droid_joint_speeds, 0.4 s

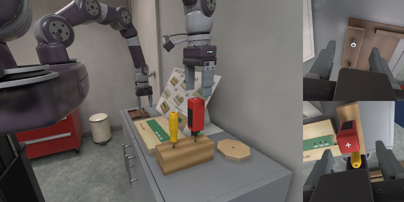R joints -15 32 16 95 0 37 16, 465 -80 1061, 0 0 -100, -2 -100 0, 75. L joints 29 57 27 79 1 16 -121, 420 388 860, 1 0 -100, -100 1 -1, 60. Torso joints 840. Base. Camera 192 -465 1183, 29 90 -32, 94 -32 -7

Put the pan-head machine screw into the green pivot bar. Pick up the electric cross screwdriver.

[-0.06, 0.25, 0.09, -0.12, -0.04, -0.22, 0.07, 0.20, 0.00, 0.15, 0.00, -0.11, 0.00, -0.03, 0.01, 0.74, 0.000, 0.000, 0.000, 0.000]
